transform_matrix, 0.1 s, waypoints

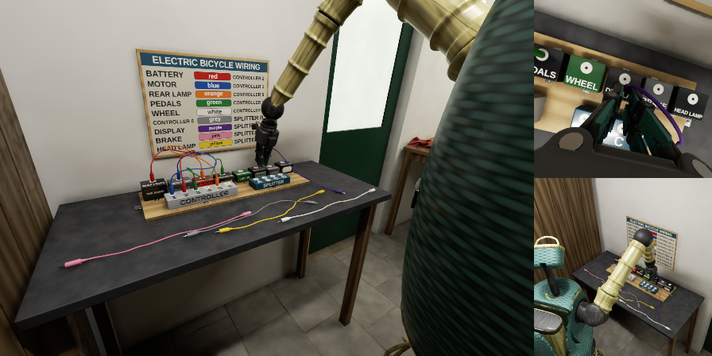R 786 -401 100, 28 -10 -96, -37 -93 -1, 12. Base. Camera 194 378 408, 54 -75 -37, -80 -59 3
matrix: 0.886 -0.373 0.276 0.786 -0.359 -0.928 -0.102 -0.401 0.294 -0.009 -0.956 0.100; gripper: 0.012
base: 0.000 0.000 0.000

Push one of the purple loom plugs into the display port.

matrix: 0.885 -0.372 0.281 0.801 -0.357 -0.928 -0.103 -0.407 0.299 -0.009 -0.954 0.100; gripper: 0.000
base: 0.000 0.000 0.001
